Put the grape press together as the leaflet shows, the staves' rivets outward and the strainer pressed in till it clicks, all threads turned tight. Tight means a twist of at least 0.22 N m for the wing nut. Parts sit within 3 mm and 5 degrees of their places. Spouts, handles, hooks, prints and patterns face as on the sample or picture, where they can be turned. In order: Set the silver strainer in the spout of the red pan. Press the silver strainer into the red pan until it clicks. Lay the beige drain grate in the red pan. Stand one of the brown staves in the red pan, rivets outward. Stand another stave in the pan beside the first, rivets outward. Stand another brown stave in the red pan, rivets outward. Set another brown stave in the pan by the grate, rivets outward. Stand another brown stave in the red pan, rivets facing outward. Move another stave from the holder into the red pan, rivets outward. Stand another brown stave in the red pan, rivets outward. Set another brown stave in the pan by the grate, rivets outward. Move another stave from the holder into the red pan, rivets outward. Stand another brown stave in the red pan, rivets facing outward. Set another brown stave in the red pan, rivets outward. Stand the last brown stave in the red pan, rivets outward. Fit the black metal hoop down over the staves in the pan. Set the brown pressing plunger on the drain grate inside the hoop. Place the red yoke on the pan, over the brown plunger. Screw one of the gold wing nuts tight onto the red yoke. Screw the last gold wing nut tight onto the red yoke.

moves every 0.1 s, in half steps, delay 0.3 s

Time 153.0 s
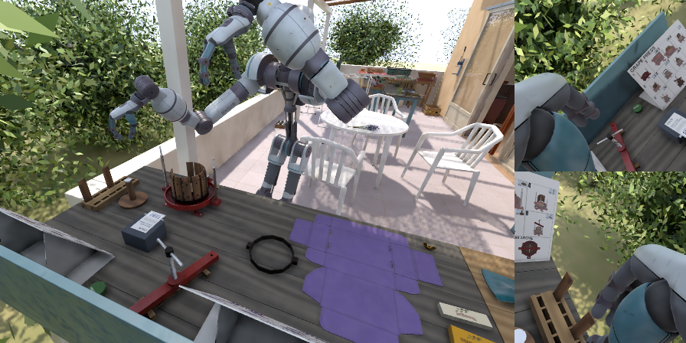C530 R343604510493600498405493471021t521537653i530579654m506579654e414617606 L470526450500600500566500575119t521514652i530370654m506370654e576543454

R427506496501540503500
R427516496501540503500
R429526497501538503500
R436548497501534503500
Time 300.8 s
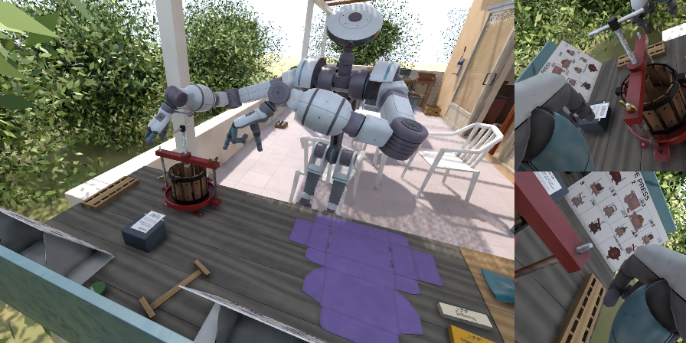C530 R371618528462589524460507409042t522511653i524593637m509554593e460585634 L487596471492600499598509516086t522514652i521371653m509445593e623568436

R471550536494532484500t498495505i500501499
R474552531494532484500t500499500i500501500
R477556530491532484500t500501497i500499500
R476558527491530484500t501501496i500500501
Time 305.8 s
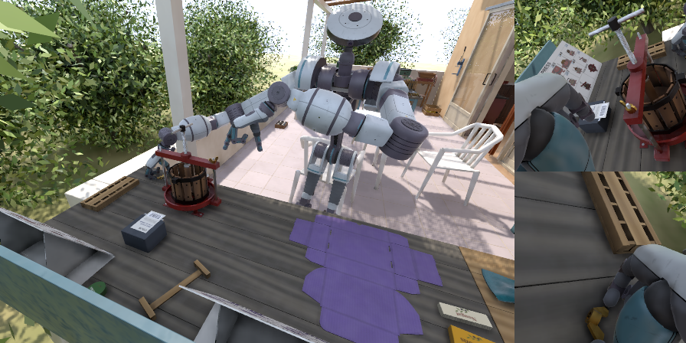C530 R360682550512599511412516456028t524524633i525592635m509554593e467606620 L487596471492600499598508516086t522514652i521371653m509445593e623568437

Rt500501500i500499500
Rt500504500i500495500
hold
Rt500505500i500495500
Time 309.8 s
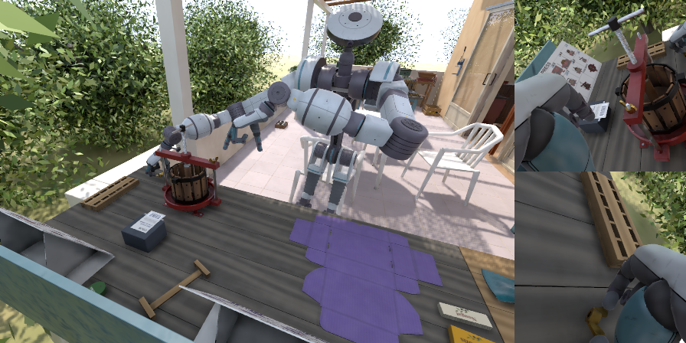C530 R359678549496599515416505446021t524529633i525587636m509556579e468605629 L487596471492600499598508516086t522514652i521371653m509445593e623568437

R502502494511478527500
R501502496511478527500
R500500493511476527500
R499500494512476528500
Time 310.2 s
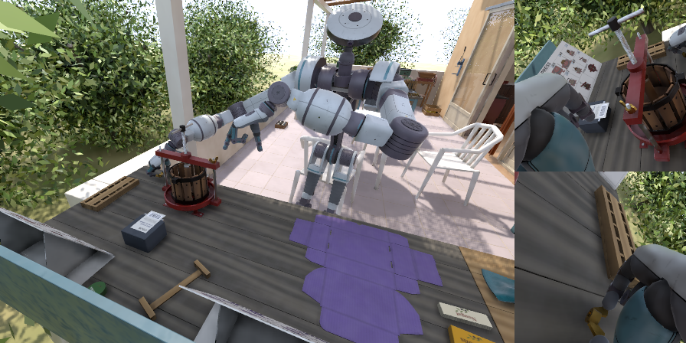C530 R358677548473594521427494432021t524529633i525587636m509556579e470606635 L487596471492600499598509516086t522514652i521371653m509445593e623568437

R501500496512476528500
R501502496511476527500
R501502496511476527500
R501502496511478527500
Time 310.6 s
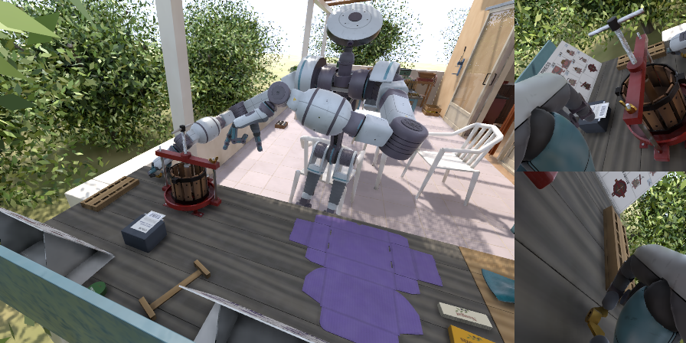C530 R357677546452585522441487420021t524529633i525587636m509556579e472607639 L487596471492600499598509516086t522514652i521371653m509445593e623568437

R501504496511478527500t502505499i501492497
R499502494511476527500
R501502496512476528500
R499500494512476528500
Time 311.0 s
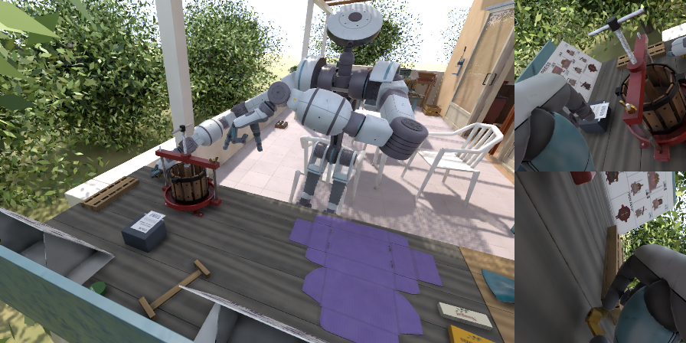C530 R356677545433572518459485410021t524529633i525587636m509556579e474609642 L487596471492600499598509516086t522514652i521371653m509445593e623568437

R501504496511476527500
R497502498510478528500
R499504497510478528500
R499502497512476528500
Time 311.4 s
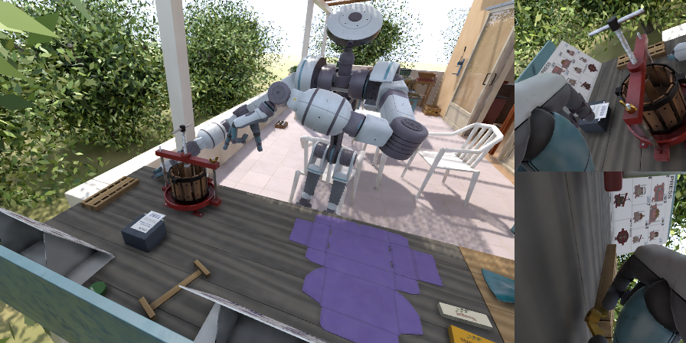C530 R356676544419558512476486404021t525529633i525586636m509556579e478614644 L487596471492600499598509516086t522514652i521371653m509445593e623568437

R498500496512476528500
R499502497510480524500
R501504498508484520500
R498500499506488516500
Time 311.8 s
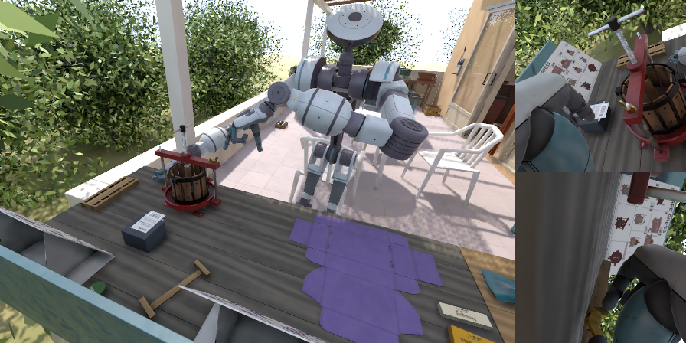C530 R355676543408540501495491401021t525529633i525586636m509556579e485622643 L487596471492600499598508516086t522514652i521371653m509445593e623568437

R498500499504492512500
hold
hold
hold
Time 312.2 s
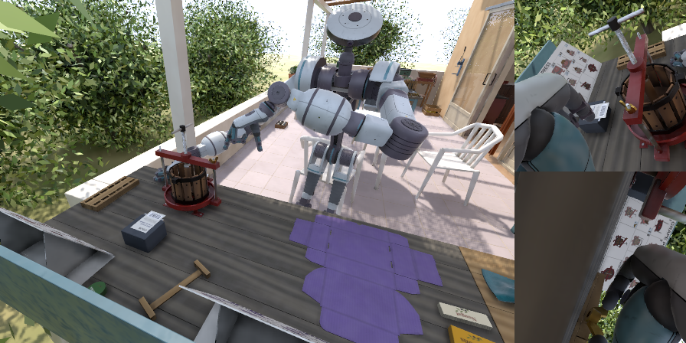C530 R355676541404524489511499401021t525529633i525586636m509556579e490630639 L487596471492600499598509516086t522514652i521371653m509445593e623568437

hold
R500502500
R500506500
R500510500
R500512500
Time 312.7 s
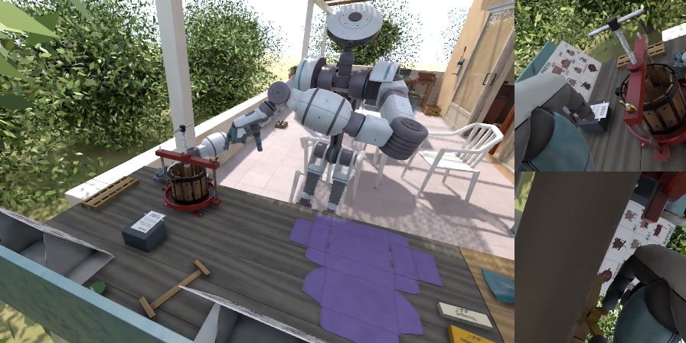C530 R355675541403522488512500401021t525529633i525586636m509556579e492631638 L487596471492600499598508516086t522514652i521371653m509445593e623568437

R500512500
R500512500t499505499
R500500500
hold
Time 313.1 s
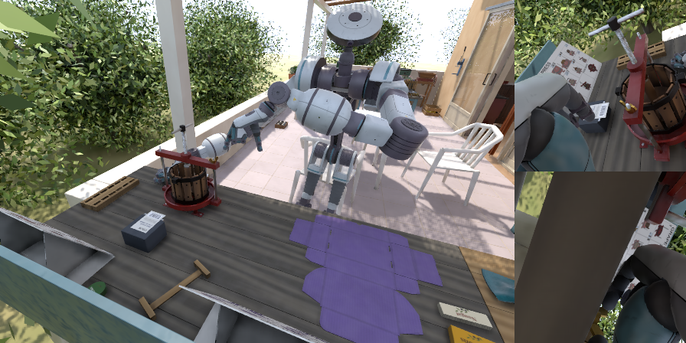C530 R355677541403522488512500401021t525529633i525586636m509556579e493633637 L487596471492600499598508516086t522514652i521371653m509445593e623568437

hold
hold
hold
hold
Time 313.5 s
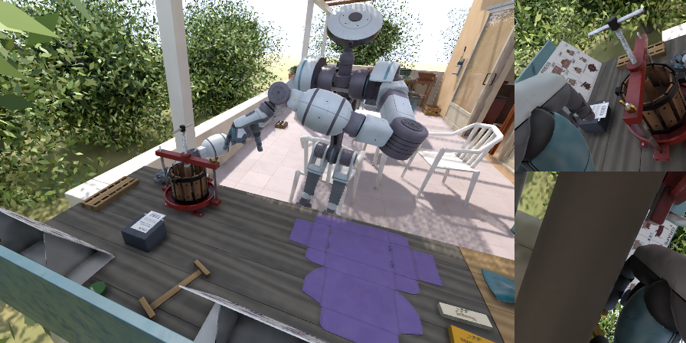C530 R355678541403522488512500401021t523529633i525586636m509556579e493633636 L487596471492600499598508516086t522514652i521371653m509445593e623568437

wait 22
R500498500t501503499i501496498
Rt500501500i500499500
R500498500t500499500i500501500
hold
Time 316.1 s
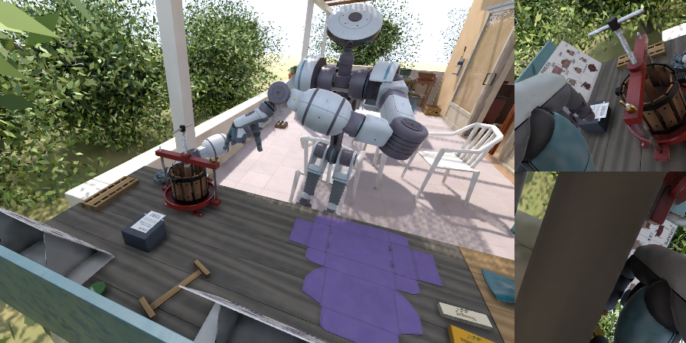C530 R355678541403522488512500401021t524529633i525586636m509556579e493633636 L487596471492600499598508516086t522514652i521371653m509445593e623568437

Rt500498500i500501500
R500498500t500498500i500502500
R500494500t499495501i499505500m500500501
R500488500t500494504i499507503m500499506
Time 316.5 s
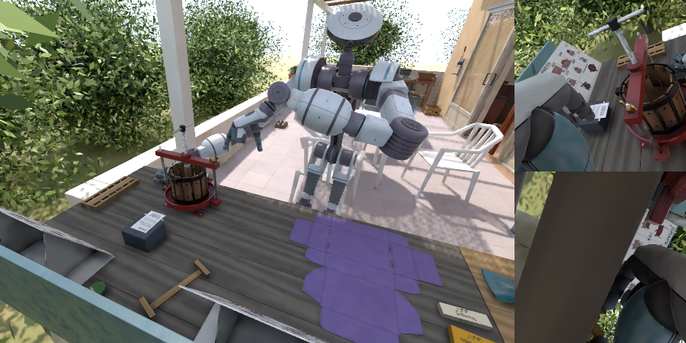C530 R355677541403522488512500401022t524529633i525587636m509556579e493633637 L487596471492600499598508516086t522514652i521371653m509445593e623568437

R500480500t500495503m500498509
R500472500t500498502m500498509
R500466500m500500507
R500462500501500498500t500503497i500498497m500500506
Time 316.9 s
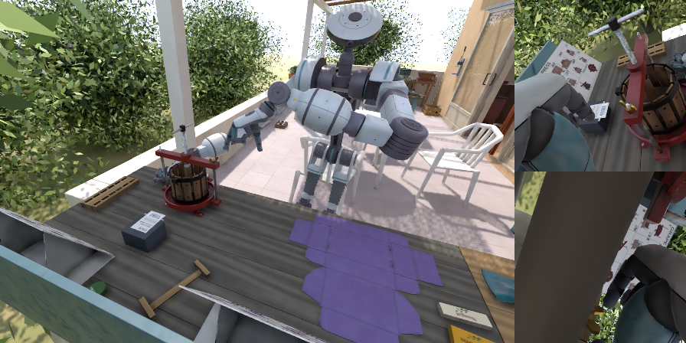C530 R355676541403522488512500401029t523524635i524592636m509556581e492632638 L487596471492600499598508516086t522514652i521371653m509445593e623568437

R502470497500510490500t501506497i501495497
R502480497501522481500t501509497i501492497
R503490495502528477500t500510499i501490499
R501492496501530474500i501494500
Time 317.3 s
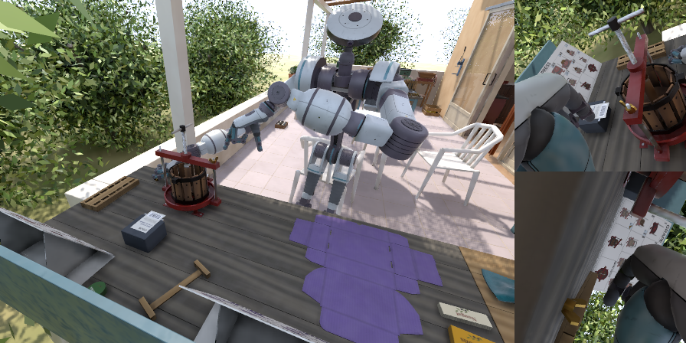C530 R355669541403522488512500401031t523522636i524594638m509554591e489627643 L487596471492600499598508516086t522514652i521371653m509445593e623568437

R501496496499530473500i501495500
R499492497497530473500t501495499i501497499m500500499
R501494496495528475500t500495500i500498500m500501500
R499492494495528475500t500499500
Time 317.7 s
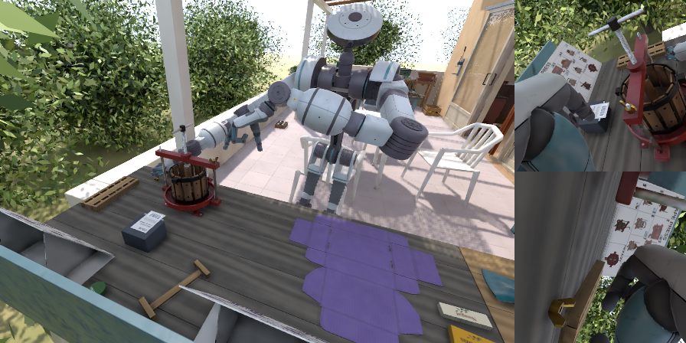C530 R355667541407536506493500400016t524533633i525584635m509554593e478612646 L487596471492600499598508516086t522514652i521371653m509445593e623568437

R499490494493530475500t500503500
R498490496493530475500t500505500
R498494496492530477500t500501499i500498499m500500499
R495492497489530478500t501503499i501496498m500499497
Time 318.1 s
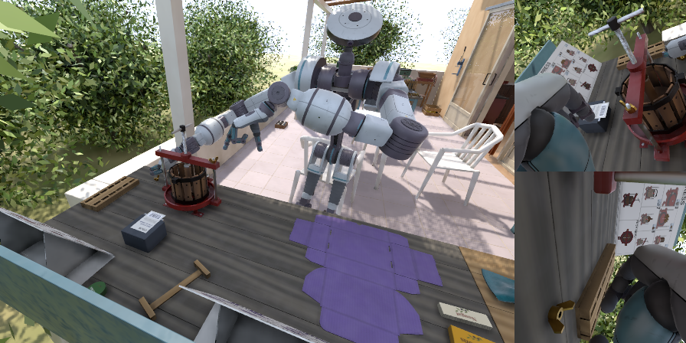C530 R356667541416550522475500403018t524530633i526582635m509554593e471605642 L487596471492600499598508516086t522514652i521371653m509445593e623568437

R498494496488530479500t500499500i500500499m499500500
R497490498488530479500t500501500i500499500m499500500
R498494499488530479500t500500501i500503501m500500502
R496492499486530481500
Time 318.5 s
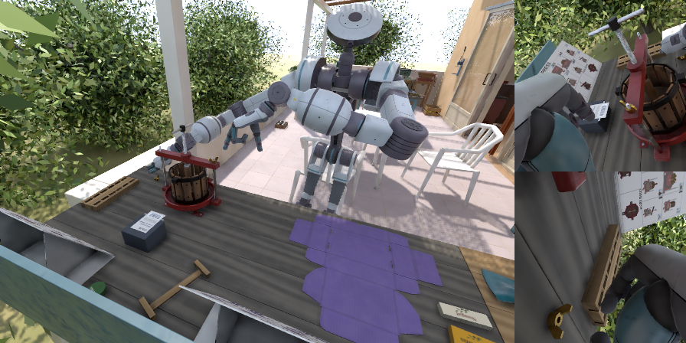C530 R356666541435567536452500412013t524534633i526580635m509555592e469605635 L487596471492600499598508516086t522514652i521371653m509445593e623568437

R496492499484530481500
R497494501483530483500
R498494503483530486500
R499494502481530485500
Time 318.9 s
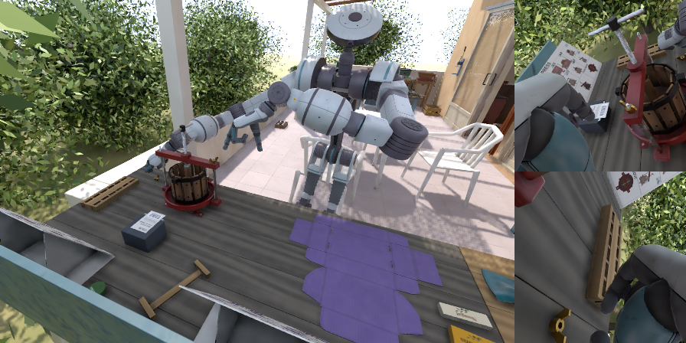C530 R356665541454579541434500425013t524534633i526581635m509554593e469606627 L487596471492600499598508516086t522514652i521371653m509445593e623568437

R499496502480530486500
R498496503480530486500
R498498503481530489500
R498498503480530491500
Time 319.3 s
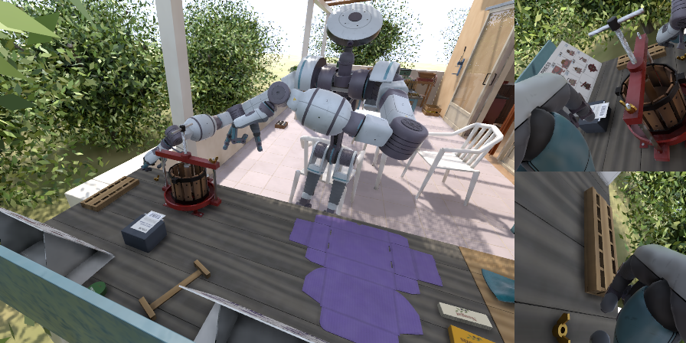C530 R357664541470588538421500439013t524535633i526582635m509554593e469608622 L487596471492600499598508516086t522514652i521371653m509445593e623568437

R499500504478528492500
R498502506477528491500
R498504506477530491500
R499504504477530494500
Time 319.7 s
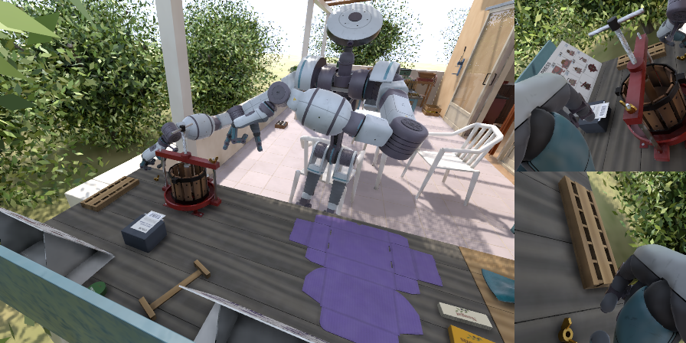C530 R357664542488595527408500460013t524535633i526582635m509554593e469609618 L487596471492600499598508516086t522514652i521371653m509445593e623568437

R499504504478530497500
R499506504478528497500
R499518504484520499500
R499526502493510500500e506508502
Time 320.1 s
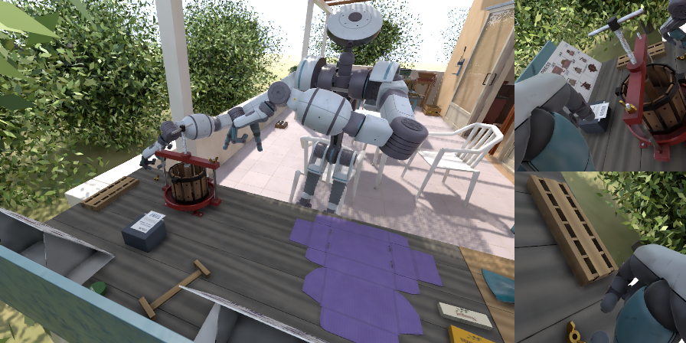C530 R357665542498599512402500480013t524535633i526582635m509554593e471611617 L487596471492600499598509516086t522514652i521371653m509445593e623568437

R500520500497504501500
hold
hold
hold
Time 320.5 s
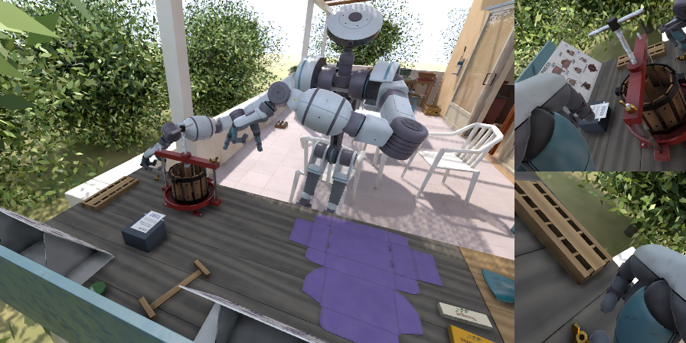C530 R357667542500600500400500495013t524535633i526582635m509554593e472614618 L487596471492600499598509516086t522514652i521371653m509445593e623568437

hold
hold
hold
hold
hold
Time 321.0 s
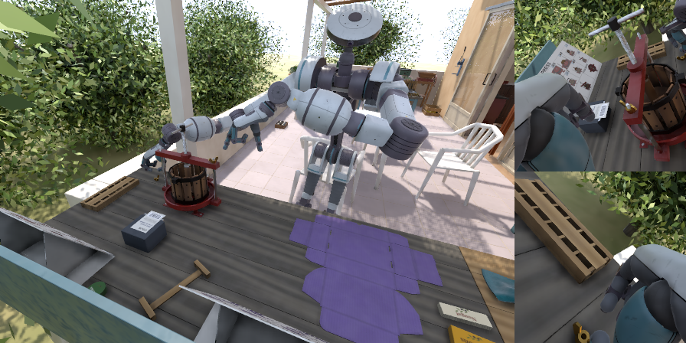C530 R357669542500600500400500496013t524535633i526582635m509554593e472614618 L487596471492600499598508516086t522514652i521371653m509445593e623568437

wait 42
R498520499500510500500
R498538499502518501500
R501546498502514501500
R498538499
R499536502
R500534500500500500500t500502500i500499500
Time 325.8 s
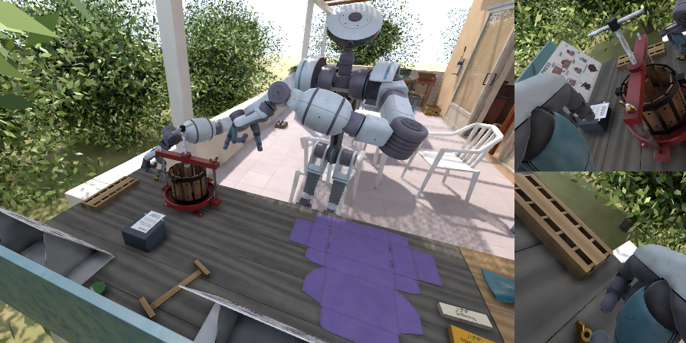C530 R357673542500600500400500502013t524535633i526582635m509554593e473616615 L487596471492600499598509516086t522514652i521371653m509445593e623568437

R502532501t500505500i500495501
R501526498
R502516501i500495500
Ri501494500
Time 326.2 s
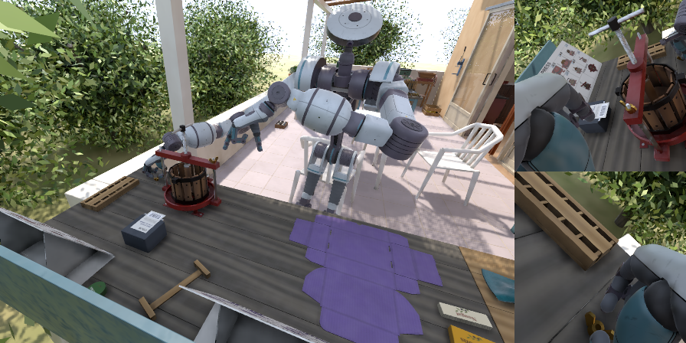C530 R357680542500600500400500505013t524535633i526582635m509554593e474618613 L487596471492600499598509516086t522514652i521371653m509445593e623568436

Ri501495500
Rt500502500i501495500
Rt500500499i500499499m500500499
Rt500503498i500497498m500500497
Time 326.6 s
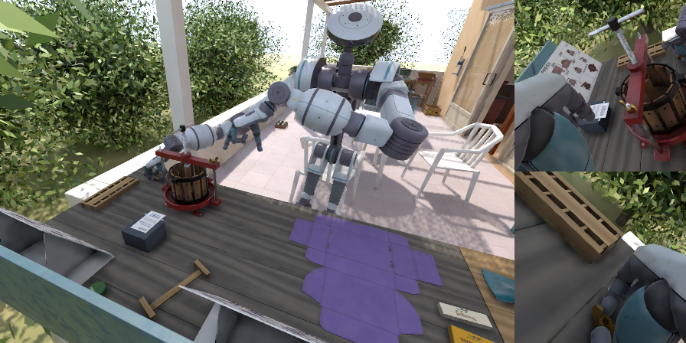C530 R357684542500600500400500504005t525539633i526576635m509554593e475618612 L487596471492600499598509516086t522514652i521371653m509445593e623568437

Rt501505497i501495497m500499496
Rt501506497i501495497m500500496
Rt500507498i501493498m500500496
Ri501493497m500500496
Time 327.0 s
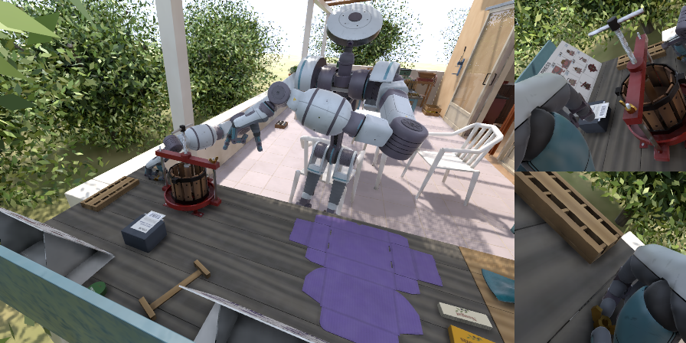C530 R357684542500600500400500504004t524539634i527573636m509554593e475618612 L487596471492600499598508516086t522514652i521371653m509445593e623568437

Rm500500496
Rm500500496
Rt501506498m500500496
hold
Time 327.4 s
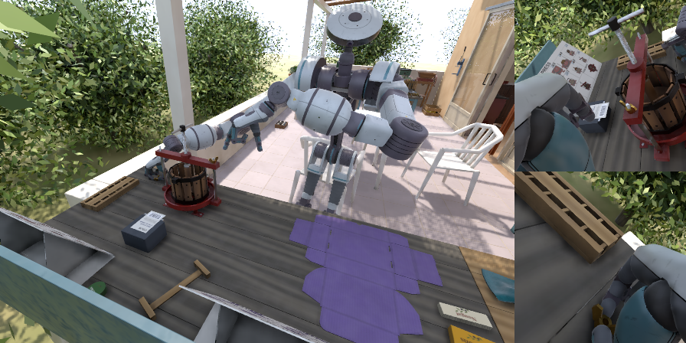C530 R357684542500600500400500504002t524541632i527573635m509554587e475618612 L487596471492600499598509516086t522514652i521371653m509445593e623568437

Rm500500496
hold
R498492499
R498472499m500502499
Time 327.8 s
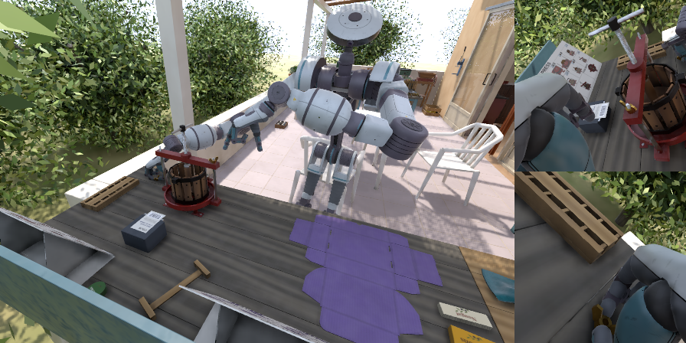C530 R357684542500600500400500504002t524541633i527573635m509554582e475618612 L487596471492600499598508516086t522514652i521371653m509445593e623568437

R500446500
R502420501
R500404500500494500500
R499392497500482500500e479464534
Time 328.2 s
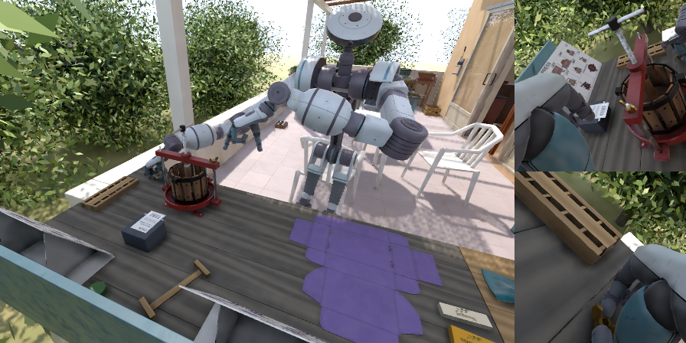C530 R357683542500600500400500504002t524541633i527573635m509554579e475618612 L487596471492600499598508516086t522514652i521371653m509445593e623568436

R505396493501472498500e478460538
R506402492500466500500
R511412488500462500500
R511414484500460500500
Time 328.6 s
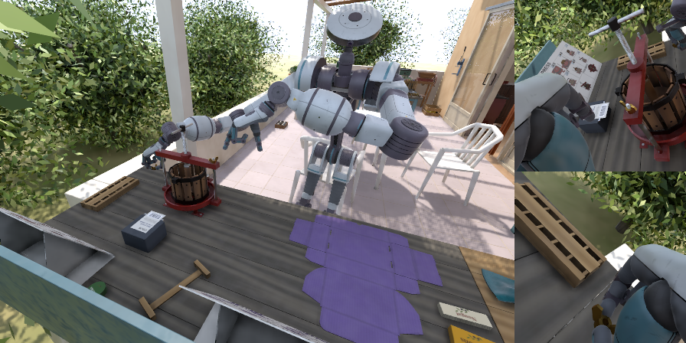C530 R357663542499600500400499499003t524541633i527573635m509556579e472613618 L487596471492600499598509516086t522514652i521371653m509445593e623568437

R515414479500458500500
R517418475500458500500
R522422469498460499500
R524424465498460499500
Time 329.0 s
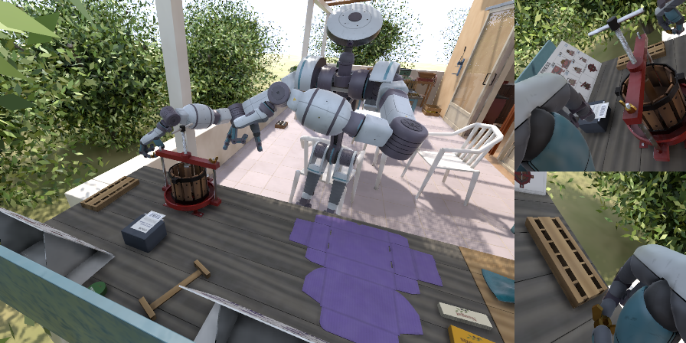C530 R359643539498600501404498473003t524541633i527573635m509556579e468606625 L487596471492600499598508516086t522514652i521371653m509445593e623568437

R528428459497460501500
R535432453499460502500
R537438450500460500500
R538440446498460499500
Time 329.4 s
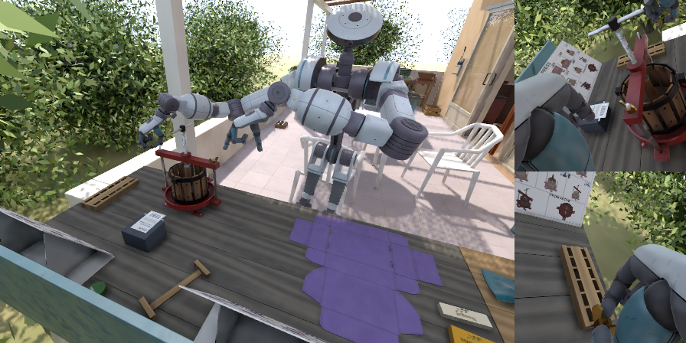C530 R364627533497600501416498446003t524541633i527573635m509556579e465600626 L487596471492600499598508516086t522514652i521371653m509445593e623568437

R540444442498460499500
R540446442497460501500
R539450444497462501500
R538454448500470500500
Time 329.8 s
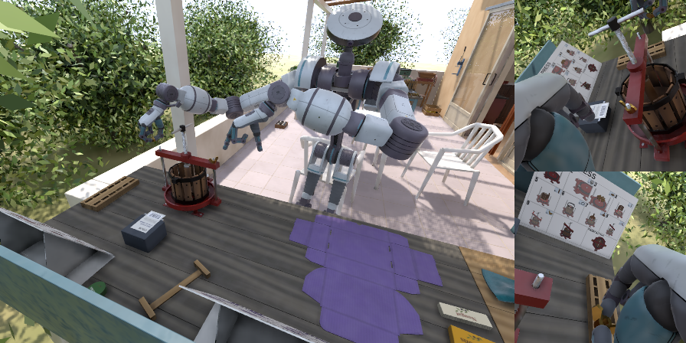C530 R371613523496600499435497424003t524541633i527573635m509556579e462596622 L487596471492600499598508516086t522514652i521371653m509445593e623568437

R532470457500480500500
R523500467498488499500
R514528480
R505540493
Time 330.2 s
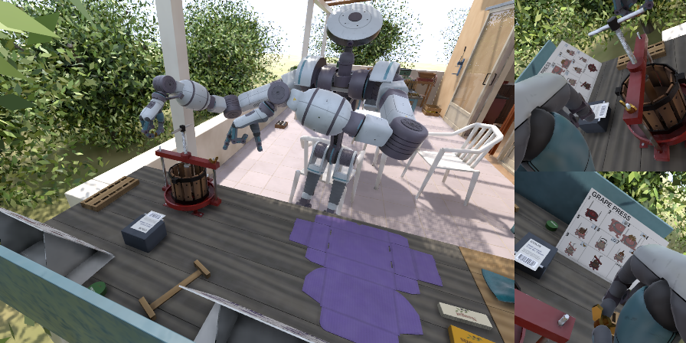C530 R379603512496600498457496410003t524541633i527573635m509556579e460593614 L487596471492600499598508516086t522514652i521371653m509445593e623568437

R500534500
R502520501
hold
R500500500
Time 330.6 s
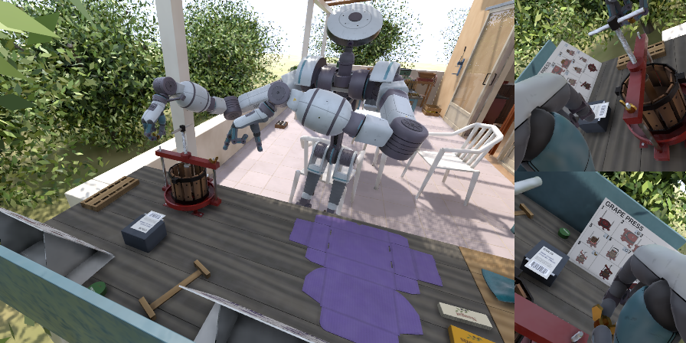C530 R383606507496600497461496408003t524541633i527573635m509556579e461594612 L487596471492600499598508516086t522514652i521371653m509445593e623568437

hold
hold
R500500500
hold
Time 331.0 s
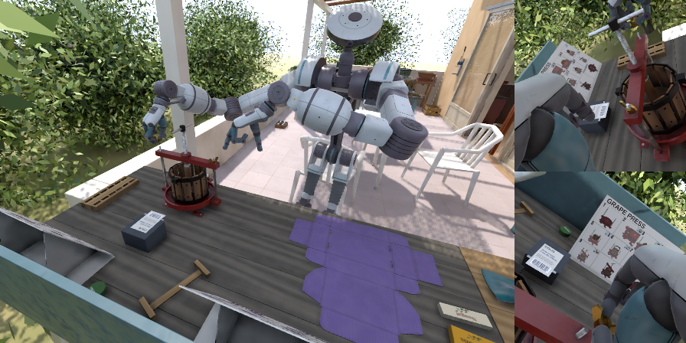C530 R383609507496600497461496408003t524541633i527573635m509556579e462596612 L487596471492600499598509516086t522514652i521371653m509445593e623568437

hold
hold
hold
hold
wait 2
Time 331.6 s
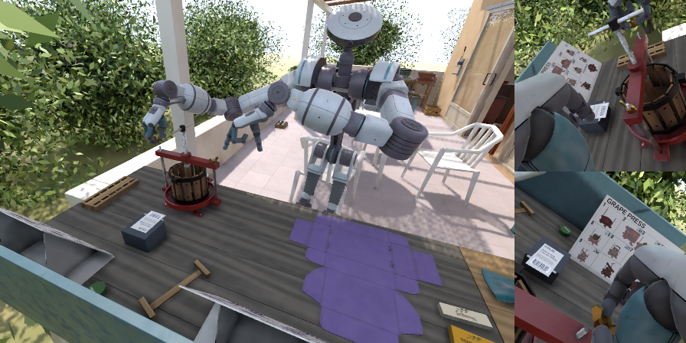C530 R383609507497600497461496408003t524541633i527573635m509556579e462596612 L487596471492600499598508516086t522514652i521371653m509445593e623568437

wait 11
R507508497497500501500
R515518496496502499500
R512520496
R503512499
R500506500
hold
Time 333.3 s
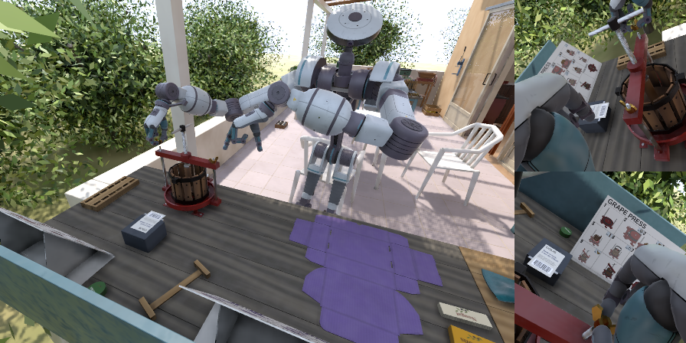C530 R385611506497600495461494408003t524541633i527573635m509556579e462597613 L487596471492600499598508516086t522514652i521371653m509445593e623568437

hold
hold
Rt502506499
hold
hold
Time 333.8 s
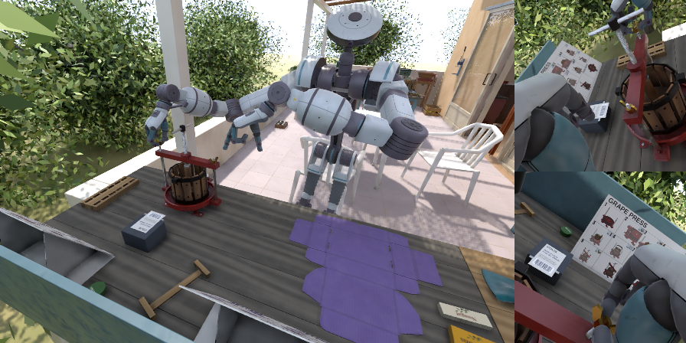C530 R385612506497600495460494408003t524541633i527573635m509556579e463598614 L487596471492600499598508516086t522514652i521371653m509445593e623568437

hold
hold
hold
hold
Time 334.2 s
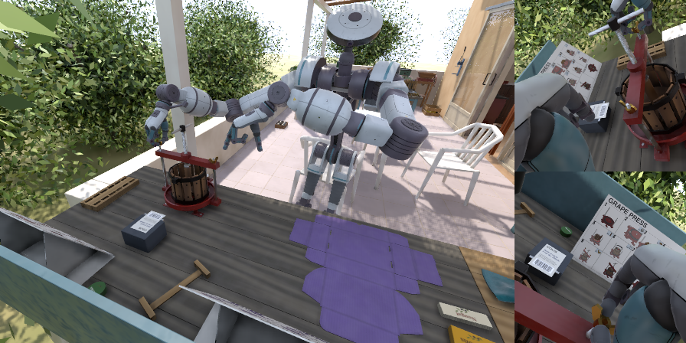C530 R385612506497600495460494408003t526540634i527573635m509556579e463598614 L487596471492600499598508516086t522514652i521371653m509445593e623568437

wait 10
R498502499
R497504501502498501500
R498504499
R500504500
R500506500
R500508500
